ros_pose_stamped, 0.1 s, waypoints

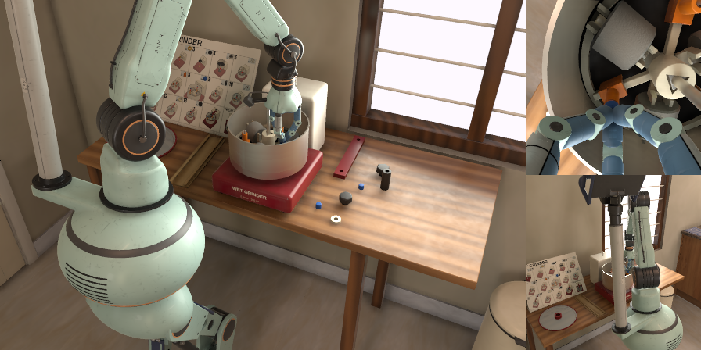R 324 -202 198, 0 0 -100, 100 10 0, 0, tips 0 -8 147, 6 3 148, -6 3 147. Base. Camera -765 -689 979, 71 36 -61, 44 -90 -2
pose: {position: {x: 0.3237, y: -0.2018, z: 0.1981}, orientation: {x: -0.671, y: -0.741, z: 0.001, w: 0.000}}
gripper: {position: 0.0000}
thumb: {thumb_x: 0.0000, thumb_y: -0.0079, thumb_z: 0.1471}
index: {index_x: 0.0065, index_y: 0.0032, index_z: 0.1479}
middle: {middle_x: -0.0062, middle_y: 0.0028, middle_z: 0.1468}
base: {forward: 0.0000, left: 0.0000, turn_left: 0.000}

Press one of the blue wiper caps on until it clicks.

pose: {position: {x: 0.3229, y: -0.2011, z: 0.1831}, orientation: {x: -0.669, y: -0.743, z: 0.008, w: 0.004}}
thumb: {thumb_x: 0.0000, thumb_y: -0.0027, thumb_z: 0.1445}
index: {index_x: -0.0013, index_y: -0.0002, index_z: 0.1443}
middle: {middle_x: -0.0003, middle_y: 0.0003, middle_z: 0.1436}
base: {forward: 0.0001, left: 0.0002, turn_left: 0.000}
